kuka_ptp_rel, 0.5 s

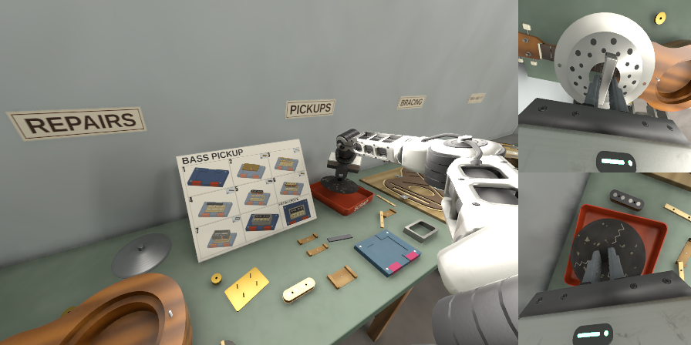R joints 107 71 -120 56 -100 63 -128, 475 -687 96, 22 -41 -88, -88 -47 0, 15. L joints 125 70 -113 114 -76 94 36, 377 316 171, 0 0 -100, -12 -99 0, 17. Torso joints 398. Base. Camera 117 -49 441, 75 -48 -45, -54 -84 0

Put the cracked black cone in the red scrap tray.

R: PTP_REL {A1 -2.69, A2 1.15, A3 -0.32, A4 0.79, A5 0.09, A6 -3.03, A7 0.83}
R: GRIP(9.8)
L: PTP_REL {A1 -0.01, A2 -0.06, A3 0.00, A4 -0.05, A5 0.01, A6 0.00, A7 0.00}
L: GRIP(0.4)
